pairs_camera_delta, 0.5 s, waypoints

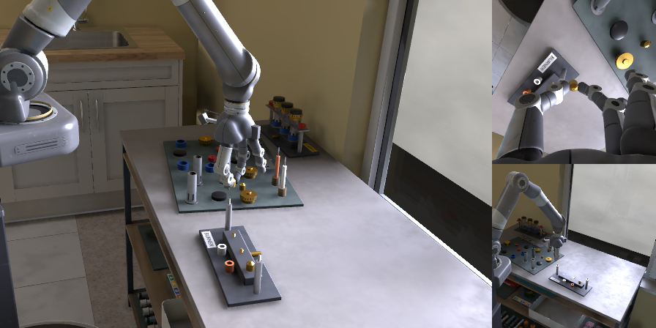R -34 33 1377, -6 91 42, 50 -33 80, 13, tips 0 -20 176, 30 99 175, 0 16 178, -30 100 175. Base. Camera 759, 6 -91 -42

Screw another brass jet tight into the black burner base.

position x=+24 y=+57 z=-108 rotation rx=+0.2 ry=-4.0 rz=-1.7 grip=-12 thumb thumb_x=+0 thumb_y=+8 thumb_z=-3 index index_x=+0 index_y=+0 index_z=+0 middle middle_x=+0 middle_y=-12 middle_z=-5 ring ring_x=+0 ring_y=+0 ring_z=+0 | base forward=+0 left=+0 turn_left=+0.0
